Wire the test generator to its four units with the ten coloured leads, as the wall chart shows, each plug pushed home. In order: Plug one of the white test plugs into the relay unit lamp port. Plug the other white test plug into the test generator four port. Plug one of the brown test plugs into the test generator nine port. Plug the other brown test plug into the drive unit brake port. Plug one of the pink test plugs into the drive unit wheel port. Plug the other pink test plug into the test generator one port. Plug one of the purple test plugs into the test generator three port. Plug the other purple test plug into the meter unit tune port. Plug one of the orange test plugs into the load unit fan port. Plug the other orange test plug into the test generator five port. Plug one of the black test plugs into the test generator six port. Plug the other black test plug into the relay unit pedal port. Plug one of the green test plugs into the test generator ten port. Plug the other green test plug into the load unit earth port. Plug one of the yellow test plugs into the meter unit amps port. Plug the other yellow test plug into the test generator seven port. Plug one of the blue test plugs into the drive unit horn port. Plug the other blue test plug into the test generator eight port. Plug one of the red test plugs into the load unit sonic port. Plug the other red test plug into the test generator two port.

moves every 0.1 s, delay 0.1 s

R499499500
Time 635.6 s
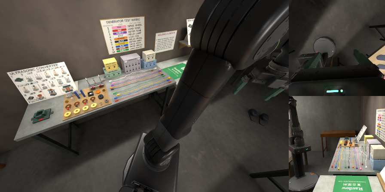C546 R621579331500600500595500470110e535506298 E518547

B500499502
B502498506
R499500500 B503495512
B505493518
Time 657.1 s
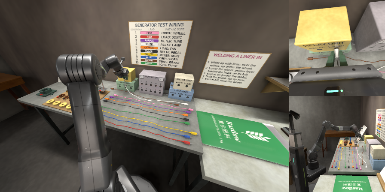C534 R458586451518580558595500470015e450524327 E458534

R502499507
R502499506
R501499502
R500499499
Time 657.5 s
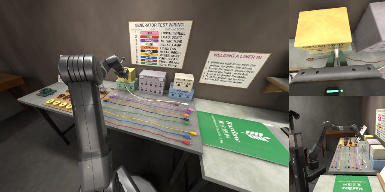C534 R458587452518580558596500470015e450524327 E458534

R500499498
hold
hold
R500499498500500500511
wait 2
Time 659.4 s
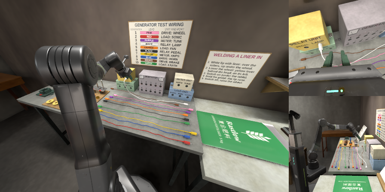C534 R474580432531579553586500449026e456516310 E458534

R548509473500517499500
R549509474500518499500
R549509475499518500500
R550509476499518500500
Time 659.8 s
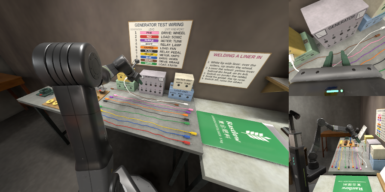C534 R496585420544579543570500428026e460515307 E458534

R550509478500518500504
R550509479500517499500
R551509481500517499500
R551509482500518500500
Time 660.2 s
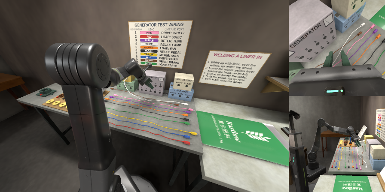C534 R521590411555579528546500411030e465516310 E458534

R551509484500518500500
R551509485500517499500
R551508487500517499500
R551508488500517499500
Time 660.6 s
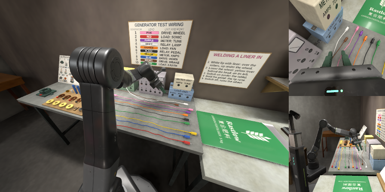C534 R541593405560579515524500403030e473519317 E458534

R552509490500517500500
R552509491500517500500
R548511493500516499500
R543517494500513499500
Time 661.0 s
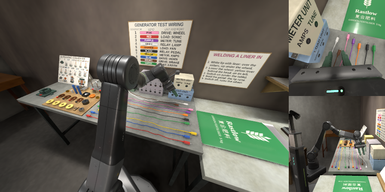C534 R564598401561579499498500400030e484527328 E458534

R532520496500508499500
R519518497500504499500
R508512498
R502505499
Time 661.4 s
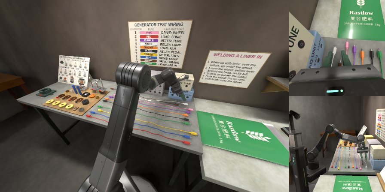C534 R576606400561579492487500401030e491533333 E458534

hold
hold
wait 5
R499500500
hold
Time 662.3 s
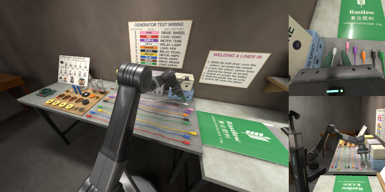C534 R576607400561578492487500401030e491533333 E458534

hold
hold
R505506501500503500504
R510514502500507500500
R511521502500507500500
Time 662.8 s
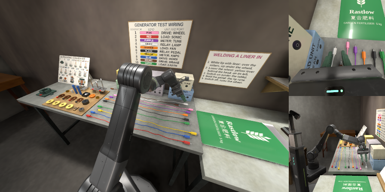C534 R578609401561579490484500401030e493536336 E458534

R509523501501505500500
R505521500501503500500
R501516500500501500500
R499508500
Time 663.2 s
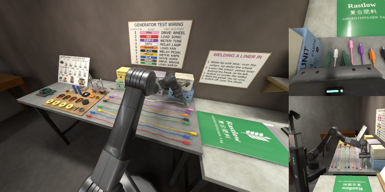C534 R581619401560579486477500403034e496541340 E458534

hold
hold
R499499499500500500466
hold
hold
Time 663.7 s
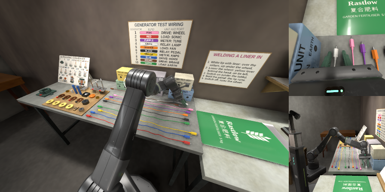C534 R581620401560579486477500403034e496541340 E458534

hold
hold
hold
R499495499
R497487498500498500500
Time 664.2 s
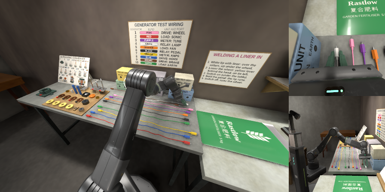C534 R581619401560579486477500403014e496541340 E458534

R491482496500495500500
R482484493500492500500
R475486491500488500500
R470485490500485500500
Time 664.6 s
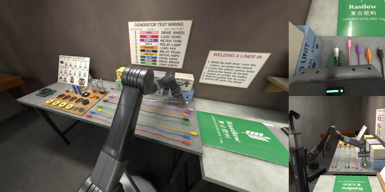C534 R575613399561579491486500401014e490532332 E458534

R467484491500483500500
R466484493500482500500
R467485495500482501500
R467485498500482501500
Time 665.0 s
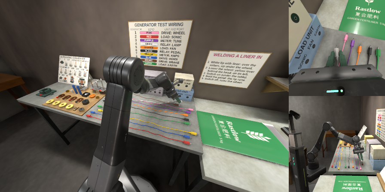C534 R560606396561579510516500401014e481522319 E458534

R468486500500482500500
R469486502500482500500
R470487504500483500500
R470487507500483500500
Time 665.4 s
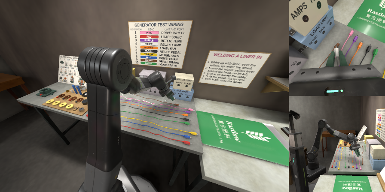C534 R546600397556578526542500409014e474516309 E458534

R471487510500482501500
R472488512500482501500
R472489513500482500500
R472489516500482500500
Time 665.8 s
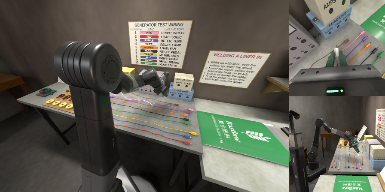C534 R535596401548579538562500422014e470513303 E458534

R474489519500482501500
R475489521500482501500
R476491523501483500500
R478492524501483500500
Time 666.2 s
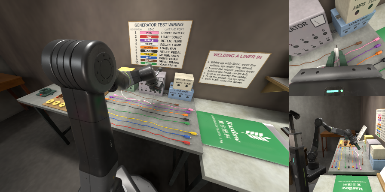C534 R524591410536579550581500442014e468513302 E458534

R484499525500483500500
R492508525500484500500
R499513522500486500500
R502511516500490500500
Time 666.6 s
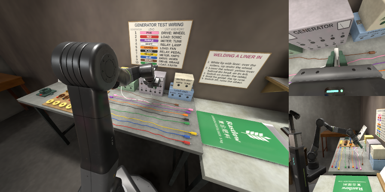C534 R518593421523579557593500463014e470516309 E458534

R502506509500494500500
R501502503
R500500499
hold
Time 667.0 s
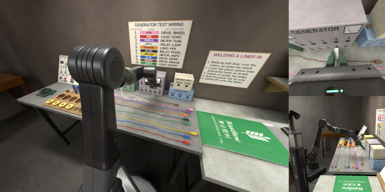C534 R519595425518579559596500470014e471517312 E458534

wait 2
R500499503
R501500506
R502500507
R502499506
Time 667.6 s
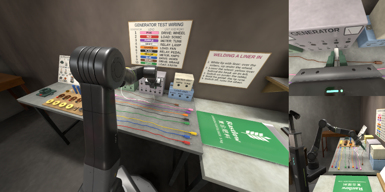C534 R520596427518579558595500470014e472518314 E458534

R502499506
R502499507501500500500
R503499509
R503499510
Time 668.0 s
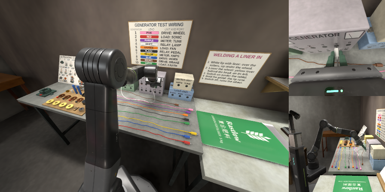C534 R521596430518579559595500470014e472519317 E458534

R503499510
R503500510
R502499507
hold
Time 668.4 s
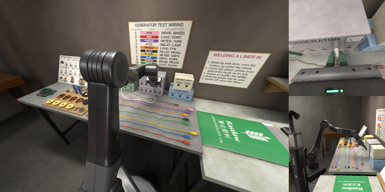C534 R521596432518580558596500470014e473520319 E458534

R500499503
R499499500
R499499499
hold
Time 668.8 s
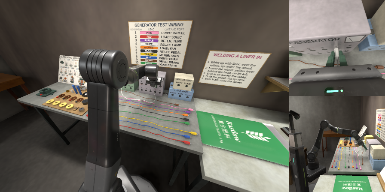C534 R521596431518579559596500470014e473519317 E458534

hold
R499499499500500500512
hold
hold
hold
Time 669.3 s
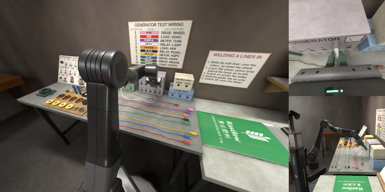C534 R521596431518579559596500470026e473519317 E458534

hold
hold
R499495496
R497488491
R496481485
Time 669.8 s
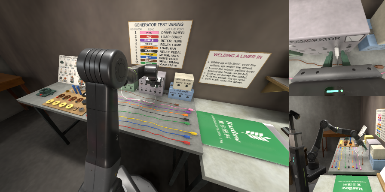C534 R520593429518579559596500470026e472518315 E458534

R496478481500501500500
R498482480500505500500
R502492482500509500500
R507499484500513500500
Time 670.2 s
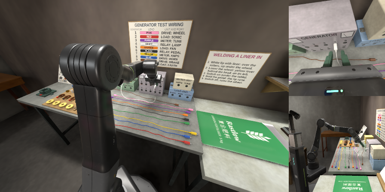C534 R521587421524579557592500461026e470515307 E458534

R510503483500516500500
R511505482500517500500
R512505483500518499500
R513504484500518499500
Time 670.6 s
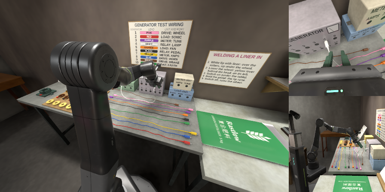C534 R526589413538579549579500439026e469514305 E458534

R513505485500518500500
R513505486500518500500
R514505488500518500500
R514505488500518500500
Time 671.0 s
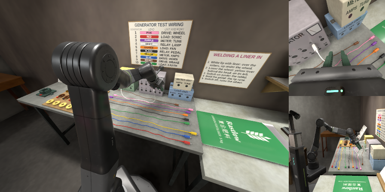C534 R531591408548579538562500422026e469514306 E458534

R514505489500518500500
R514505491500518499500
R515505492500518499500
R515505493500518500500
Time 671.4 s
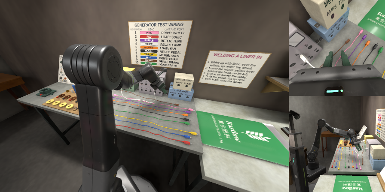C534 R538593405557579524538500408026e471517311 E458534

R515504493500518500500
R515504495500518500500
R515505496500518500500
R516506497500518500500
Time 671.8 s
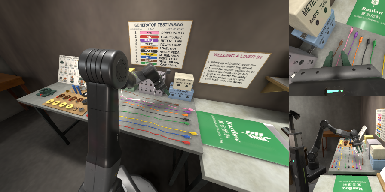C534 R545596403561579507512500401026e474520319 E458534

R516505498500518500500
R516505499500518500500
R516505501500518499500
R516508501500516499500
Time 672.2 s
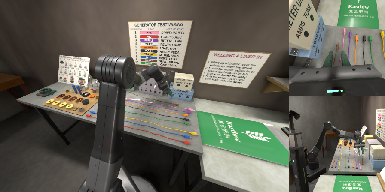C534 R553599403561579488481500402026e478527329 E458534

R516513500500512500500
R514517498500508500500
R511517498500504500500
R506512498
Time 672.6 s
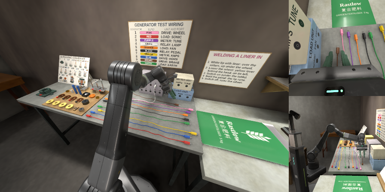C534 R558605402559579482471500404026e483532335 E458534

R502505498
hold
hold
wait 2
R504506497500504500500
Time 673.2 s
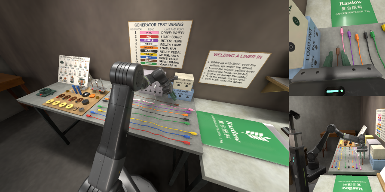C534 R559607402559579482471500404026e483533336 E458534

R509514495500507500500
R510521495500508500500
R508523495500506500500
R504521497500503500500
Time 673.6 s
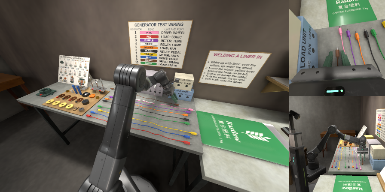C534 R562614401557579476462500408026e487537340 E458534

R501516498
R500509499
hold
hold
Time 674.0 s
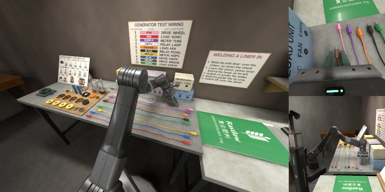C534 R563620400556579475460500408026e488539341 E458534

R499499499500500500474
hold
hold
hold
hold
